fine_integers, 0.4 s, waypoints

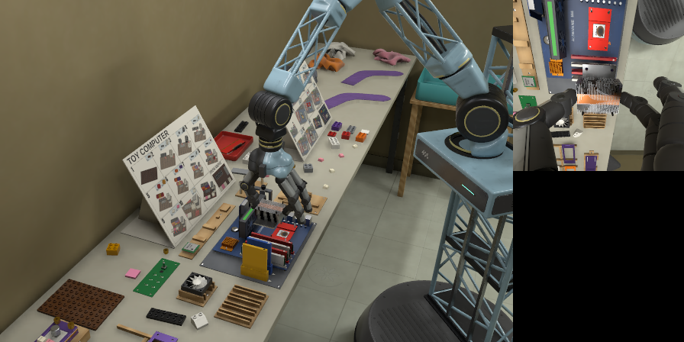R 668 -14 180, -3 2 -100, -77 64 3, 64, tips 0 -45 176, 30 95 176, 0 43 178, -30 96 176. Camera 1098 1171 1015, -27 -82 -50, -95 30 1
66776,-1425,18000,13312,-28240,-415,6405,0,-4465,17554,3034,9469,17633,0,4270,17797,-3034,9603,17572

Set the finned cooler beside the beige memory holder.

73206,6461,17512,13394,-28228,-349,4935,0,-2966,17273,3034,9475,17631,0,1934,17305,-3034,9496,17640
